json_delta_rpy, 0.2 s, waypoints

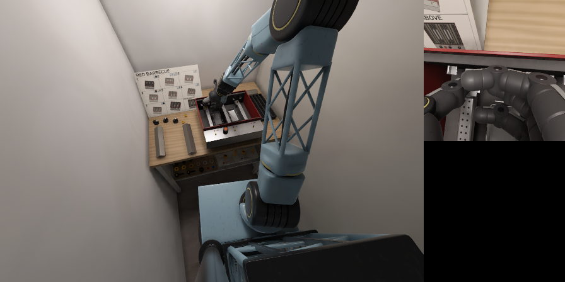R 758 96 98, 43 23 -87, 16 -97 -17, 20, tips 0 -43 176, 30 -23 135, 0 0 171, -30 -16 151. Base. Camera 9 194 795, 53 -7 -84, -13 -99 0

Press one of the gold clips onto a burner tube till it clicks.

{"arm": {"position": {"x": 0.6, "y": -4.4, "z": -6.0}, "rotation": {"roll": 0.4, "pitch": 0.2, "yaw": -0.7}, "thumb": {"thumb_x": 0.0, "thumb_y": 1.0, "thumb_z": 0.0}, "index": {"index_x": 0.0, "index_y": -0.1, "index_z": -0.2}, "middle": {"middle_x": 0.0, "middle_y": 2.2, "middle_z": 0.4}, "ring": {"ring_x": 0.0, "ring_y": -0.1, "ring_z": 0.8}}, "base": {"forward": 0.2, "left": 0.0, "turn_left": 0.0}}
